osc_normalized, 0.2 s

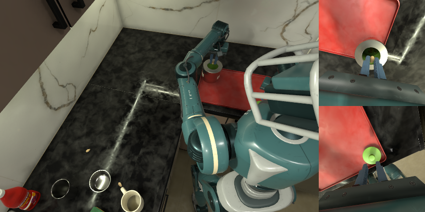R 316 -195 91, 0 0 -100, -65 -76 0, 24. L 580 6 133, 1 -1 -100, 39 92 -1, 13. Base. Camera -166 356 927, 54 -2 -84, -14 -99 -7

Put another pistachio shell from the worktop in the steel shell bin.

[0.000, 0.000, 0.000, 0.000, 0.000, 0.000, 0.57, 0.011, -0.011, -0.180, 0.000, 0.000, 0.000, 0.79, 0.000, 0.000, 0.000]
